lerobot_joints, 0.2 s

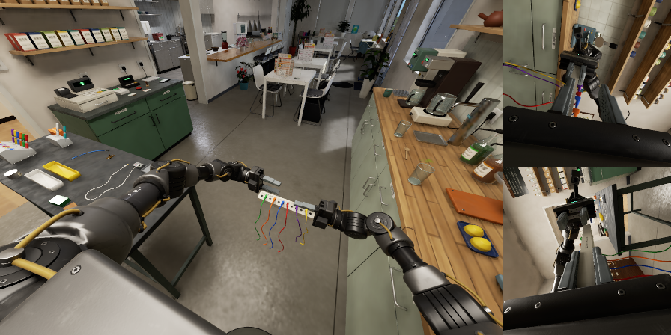R joints 46 12 -49 53 -55 38 -75, 574 42 168, -2 100 1, 1 1 -100, 19. L joints 61 30 -90 51 -7 73 -35, 612 137 191, -9 -100 0, 1 0 100, 38. Torso joints 825. Head 24 41. Camera 128 34 728, 69 31 -66, 41 -91 0
{"right_j1.pos": 46.0, "right_j2.pos": 11.9, "right_j3.pos": -48.8, "right_j4.pos": 52.9, "right_j5.pos": -55.4, "right_j6.pos": 38.2, "right_j7.pos": -75.1, "right_grip.pos": 18, "left_j1.pos": 61.5, "left_j2.pos": 30.3, "left_j3.pos": -90.4, "left_j4.pos": 50.9, "left_j5.pos": -7.5, "left_j6.pos": 73.4, "left_j7.pos": -35.5, "left_grip.pos": 34, "t1.pos": 824.6, "pan.pos": 24.1, "tilt.pos": 41.3}

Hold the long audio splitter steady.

{"right_j1.pos": 46.5, "right_j2.pos": 12.0, "right_j3.pos": -49.3, "right_j4.pos": 52.4, "right_j5.pos": -56.0, "right_j6.pos": 39.1, "right_j7.pos": -75.2, "right_grip.pos": 0, "left_j1.pos": 59.5, "left_j2.pos": 28.5, "left_j3.pos": -90.7, "left_j4.pos": 47.4, "left_j5.pos": -6.3, "left_j6.pos": 74.6, "left_j7.pos": -36.8, "left_grip.pos": 34, "t1.pos": 824.7, "pan.pos": 24.1, "tilt.pos": 41.3}
